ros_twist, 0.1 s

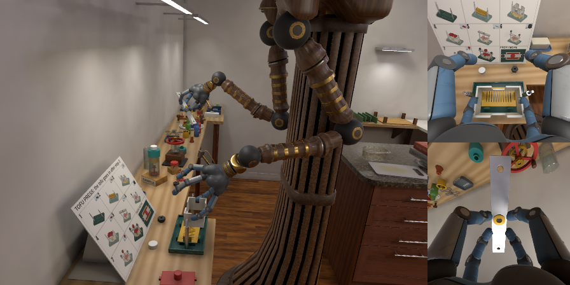R 534 -454 1257, 69 -33 -64, 72 36 59, 44, tips 0 -32 178, 33 2 178, 2 32 177, -31 -2 177. L 419 337 1082, 79 -1 -62, 43 -71 56, 159, tips 0 87 180, 75 0 179, 4 -92 179, -93 4 179. Base. Camera 293 1374 1659, 3 -94 -33, -100 -5 4

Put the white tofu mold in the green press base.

right_twist: {linear: {x: 0.000, y: 0.000, z: 0.000}, angular: {x: 0.00, y: 0.00, z: 0.00}}
right_gripper: {position: 0.029}
right_thumb: {thumb_x: 0.000, thumb_y: 0.000, thumb_z: 0.000}
right_index: {index_x: 0.000, index_y: 0.000, index_z: 0.000}
right_middle: {middle_x: 0.000, middle_y: 0.000, middle_z: 0.000}
right_ring: {ring_x: 0.000, ring_y: 0.000, ring_z: 0.000}
left_twist: {linear: {x: 0.059, y: 0.000, z: -0.077}, angular: {x: 0.00, y: 0.00, z: 0.00}}
left_gripper: {position: 0.145}
left_thumb: {thumb_x: 0.000, thumb_y: 0.000, thumb_z: 0.000}
left_index: {index_x: 0.000, index_y: 0.000, index_z: 0.000}
left_middle: {middle_x: 0.000, middle_y: 0.000, middle_z: 0.000}
left_ring: {ring_x: 0.000, ring_y: 0.000, ring_z: 0.000}
cmd_vel: {linear: {x: 0.000, y: 0.000}, angular: {z: 0.00}}
